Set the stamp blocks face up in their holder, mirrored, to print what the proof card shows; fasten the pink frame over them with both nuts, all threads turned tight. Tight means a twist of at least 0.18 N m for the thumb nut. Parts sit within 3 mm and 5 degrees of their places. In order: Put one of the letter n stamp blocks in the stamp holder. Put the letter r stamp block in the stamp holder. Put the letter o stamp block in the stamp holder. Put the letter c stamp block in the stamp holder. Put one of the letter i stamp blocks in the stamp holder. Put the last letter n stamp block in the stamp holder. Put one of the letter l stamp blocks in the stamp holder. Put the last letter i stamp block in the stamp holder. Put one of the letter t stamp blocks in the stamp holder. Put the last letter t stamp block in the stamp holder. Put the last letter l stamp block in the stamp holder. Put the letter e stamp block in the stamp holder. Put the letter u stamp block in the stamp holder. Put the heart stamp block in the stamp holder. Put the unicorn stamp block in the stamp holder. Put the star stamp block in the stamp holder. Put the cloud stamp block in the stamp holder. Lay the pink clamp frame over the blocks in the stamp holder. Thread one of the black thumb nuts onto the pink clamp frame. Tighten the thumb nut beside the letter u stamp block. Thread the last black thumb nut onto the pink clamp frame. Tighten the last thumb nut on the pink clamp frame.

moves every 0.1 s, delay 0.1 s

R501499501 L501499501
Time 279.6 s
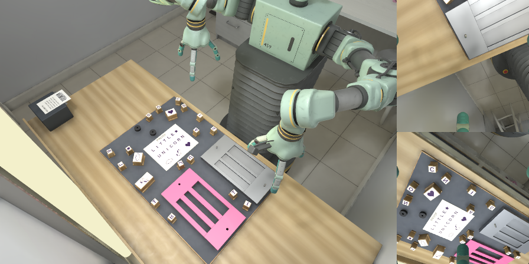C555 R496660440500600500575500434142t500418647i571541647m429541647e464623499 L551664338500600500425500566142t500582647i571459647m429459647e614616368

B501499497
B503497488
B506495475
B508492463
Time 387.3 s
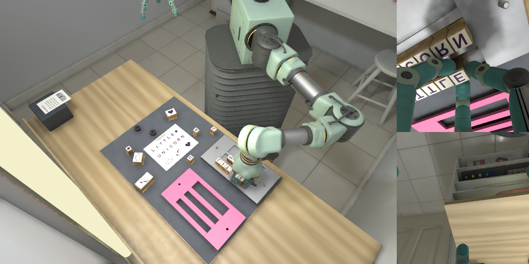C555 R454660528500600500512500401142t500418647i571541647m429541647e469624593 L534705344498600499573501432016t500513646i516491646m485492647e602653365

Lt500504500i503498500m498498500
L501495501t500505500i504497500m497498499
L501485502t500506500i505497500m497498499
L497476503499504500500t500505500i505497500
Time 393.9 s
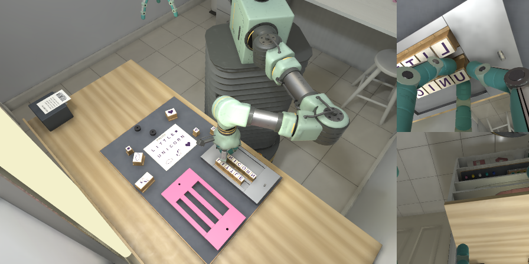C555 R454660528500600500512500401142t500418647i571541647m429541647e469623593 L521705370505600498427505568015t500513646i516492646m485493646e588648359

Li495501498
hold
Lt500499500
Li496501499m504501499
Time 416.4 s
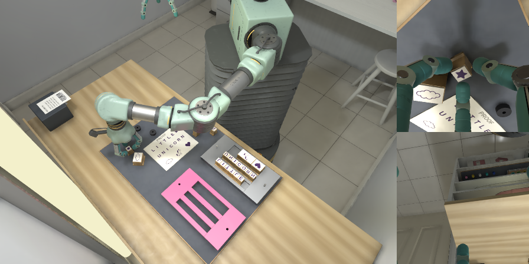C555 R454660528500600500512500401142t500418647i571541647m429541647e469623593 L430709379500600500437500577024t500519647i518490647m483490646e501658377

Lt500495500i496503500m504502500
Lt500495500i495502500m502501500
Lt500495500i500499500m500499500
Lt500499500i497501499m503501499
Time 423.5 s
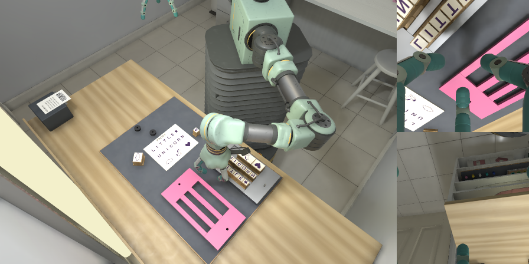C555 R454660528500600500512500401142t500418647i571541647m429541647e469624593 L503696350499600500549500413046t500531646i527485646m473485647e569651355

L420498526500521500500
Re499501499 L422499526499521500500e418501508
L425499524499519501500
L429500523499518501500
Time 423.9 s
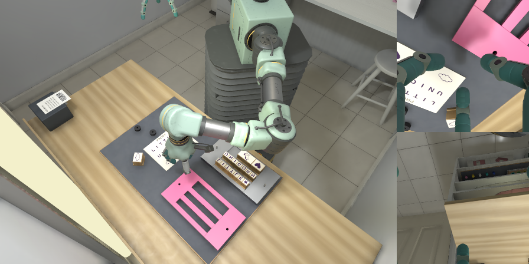C555 R454660528500600500512500401142t500418647i571541647m429541647e469624593 L477697358500600501527500404046t500531646i527485646m473485647e543652357

L435501522500517501500
L440503521500516500500
L446505519500514500500
L452507516499513500500
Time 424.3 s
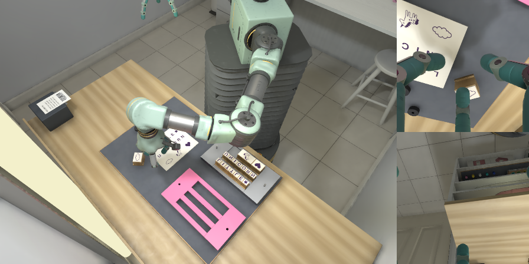C555 R454660528500600500512500401142t500418647i571541647m429541647e469624593 L455697365500600501508501400046t500531646i527485646m473485647e522651363

L462510513499510501500
L473512510499508501500
L485509506
hold
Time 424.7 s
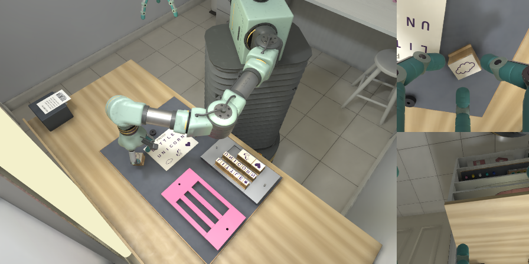C555 R454660528500600500512500401142t500418647i571541647m429541647e469624593 L442701368500600500496500400046t500531646i527485646m473485647e512652369

L498500501
hold
hold
hold
L501503501
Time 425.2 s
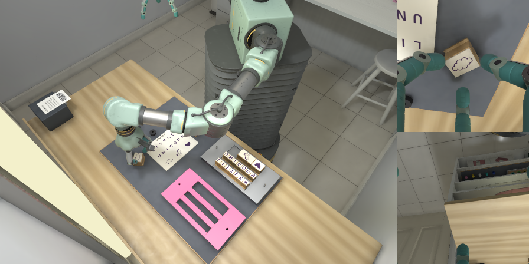C555 R454660528500600500512500401142t500418647i571541647m429541647e469624593 L441702368500600500495500400046t500531646i527485646m473485647e511653369

L501508501
L502512501
L501513501
L501512501
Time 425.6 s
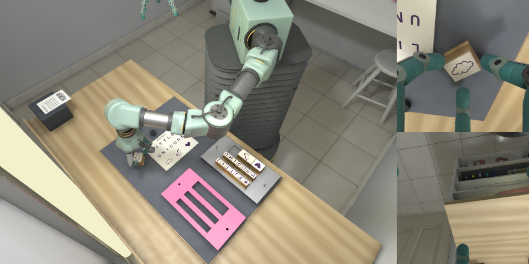C555 R454660528500600500512500401142t500418647i571541647m429541647e469624593 L441706368500600500495500400046t500531646i527485646m473485647e511655369

L501511501500499500500t500497500i497501500m504502500
L501507501500500500500t500496500i496502500
Lm504503500
Lt500496500i496502500m504503500
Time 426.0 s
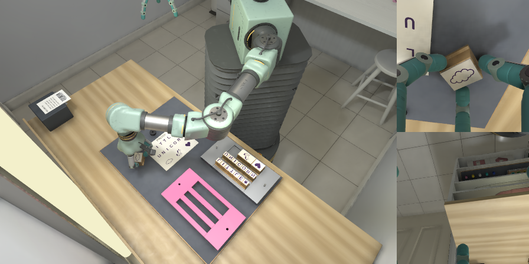C555 R454660528500600500512500401142t500418647i571541647m429541647e469624593 L441709368500600500496500400039t500527646i524486646m477486647e511656369

Lt500496500i496502500m504503500
Li501500500m501500500
Lt500499500i497501499m504501499
Lt500497499i494503498m507503497
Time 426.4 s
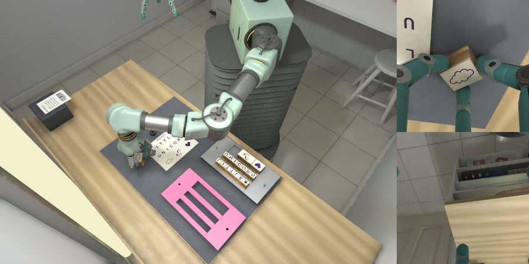C555 R454660528500600500512500401142t500418647i571541647m429541647e469624593 L441709368500600500495500400036t500525646i524487647m478488647e511656369

Lt500498499
L501495502t500497499i493504498
L502491502i493503498m507503498
L505483502500503500500
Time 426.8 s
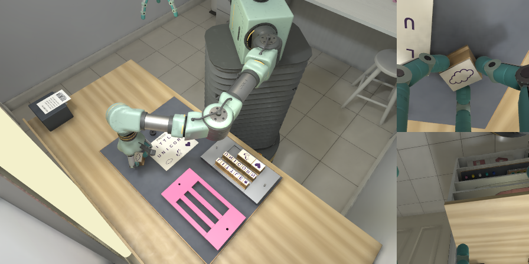C555 R454660528500600500512500401142t500418647i571541647m429541647e469624593 L441709369500600500495500400034t500524646i523488646m479489646e511656369

L511476502500507500500i493502498
L523471503499516501500
L537470504499526501500m507502498
L550474505499536501500
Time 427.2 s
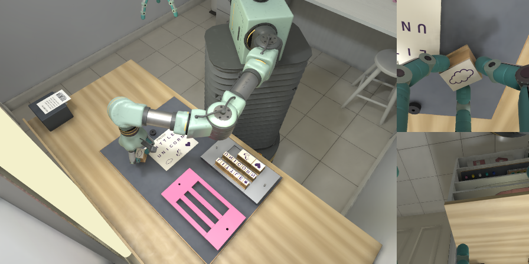C555 R454660528500600500512500401142t500418647i571541647m429541647e469624593 L446701369499600499481499402034t500524646i523488647m479489647e517652366

L559480506499542500500
L565486507498547500500
L569491507498550499500
L572493508497553499500
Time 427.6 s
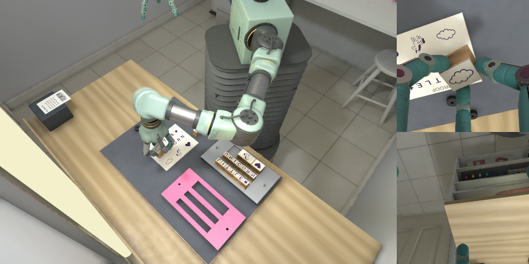C555 R454660528500600500512500401142t500418647i571541647m429541647e469624593 L466695371498600498436497423034t500524646i523488647m479488647e536649358

L575496508497555499500
L577497508497556499500
L578498508497556498500
L576499508497555498500
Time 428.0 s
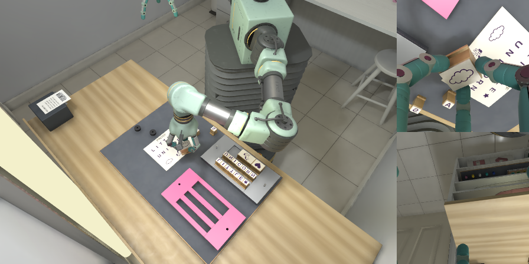C555 R454660528500600500512500401142t500418647i571541647m429541647e469624593 L491695373497600495403496476034t500524646i523488647m479488647e558650355

L573500508497554498500
L567501508497550498500
L562502507497546497500
L555504506497541497500e554507513
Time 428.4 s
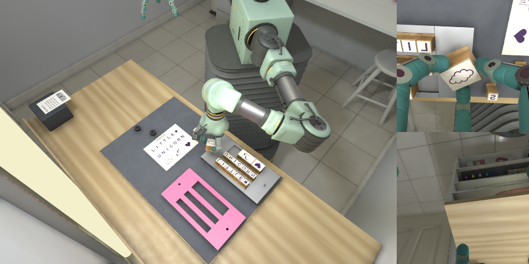C555 R454660528500600500512500401142t500418647i571541647m429541647e469624593 L513695376495600494406498533034t500524646i523488647m479488647e581653357

L549506505498536498500e549507515
L540509505499529498500
L531512504500523498500
L520514503500515499500i492501497
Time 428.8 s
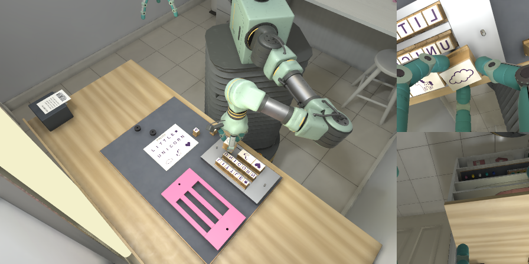C555 R454660528500600500512500401142t500418647i571541647m429541647e469624593 L527698377495600494424501564034t500524646i523488647m479488647e596655362

L511514502501508499500
L504510501
Li493502498
hold
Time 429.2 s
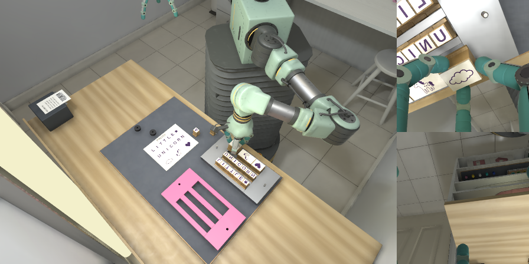C555 R454660528500600500512500401142t500418647i571541647m429541647e469624593 L530703378496600495428501570033t500524646i522487646m478488647e600656364

hold
Lm508502497
hold
L502499499
L503500496500501501500
